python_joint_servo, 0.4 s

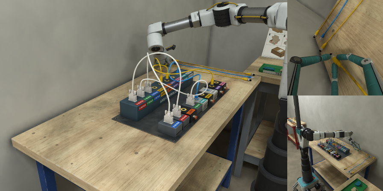R joints 89 26 -109 50 -130 86 108, 746 -429 53, 20 -76 -62, -15 60 -78, 17, tips 0 -19 200, 11 4 201, -12 5 201. Torso joints 373. Base. Camera -16 906 532, 52 -75 -41, -82 -57 0
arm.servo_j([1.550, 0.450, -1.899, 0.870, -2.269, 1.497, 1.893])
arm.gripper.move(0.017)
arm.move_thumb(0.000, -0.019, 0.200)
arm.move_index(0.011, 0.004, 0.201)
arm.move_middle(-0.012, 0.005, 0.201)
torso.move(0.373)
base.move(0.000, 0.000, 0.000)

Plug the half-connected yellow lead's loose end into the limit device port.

arm.servo_j([1.557, 0.453, -1.895, 0.870, -2.262, 1.504, 1.879])
arm.gripper.move(0.001)
arm.move_index(0.001, 0.003, 0.198)
arm.move_middle(-0.001, 0.005, 0.198)
